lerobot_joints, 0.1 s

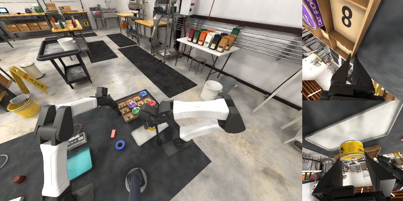R joints 53 -37 142 50 120 47, 219 -185 84, 63 0 -78, 1 100 0, 65. L joints 31 41 83 15 88 46, 527 -27 18, 55 -38 -75, -9 86 -50, 12. Camera -88 -36 647, 63 -31 -72, -44 -90 0
{"right_j1.pos": 52.9, "right_j2.pos": -37.3, "right_j3.pos": 142.0, "right_j4.pos": 49.6, "right_j5.pos": 120.2, "right_j6.pos": 46.5, "right_grip.pos": 86, "left_j1.pos": 31.1, "left_j2.pos": 40.9, "left_j3.pos": 82.6, "left_j4.pos": 14.9, "left_j5.pos": 87.8, "left_j6.pos": 46.2, "left_grip.pos": 16}

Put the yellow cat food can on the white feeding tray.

{"right_j1.pos": 53.3, "right_j2.pos": -37.3, "right_j3.pos": 143.0, "right_j4.pos": 49.3, "right_j5.pos": 120.6, "right_j6.pos": 47.5, "right_grip.pos": 73, "left_j1.pos": 31.1, "left_j2.pos": 40.9, "left_j3.pos": 82.6, "left_j4.pos": 14.9, "left_j5.pos": 87.8, "left_j6.pos": 46.2, "left_grip.pos": 14}
